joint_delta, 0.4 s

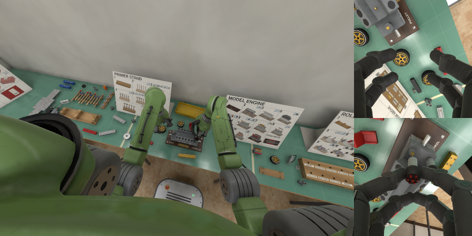R joints -19 -20 77 43 149 128 -54, 439 -9 152, -12 22 -97, -86 -51 -1, 13, tips 18 -14 146, 18 15 146, -18 5 142, -18 -5 142. L joints -1 -45 87 66 54 -140 25, 404 189 192, 0 -1 -100, -86 51 0, 43, tips 18 29 146, 18 -29 146, -18 -29 147, -18 29 146. Torso joints 812. Base. Camera 99 19 843, 50 13 -85, 26 -97 0

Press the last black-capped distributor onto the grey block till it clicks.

R502498480511518472514487t500521490i500469484m500480488r500520488 L500500501499498498502501t500500500i500500500m500500500r500500500 B500500500
